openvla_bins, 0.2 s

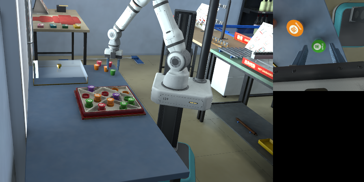R -153 -150 1913, -8 91 40, 99 10 -3, 54. Base. Camera 1478, 9 -91 -40

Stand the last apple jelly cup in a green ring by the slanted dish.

128 134 131 128 128 128 125 128 128 128
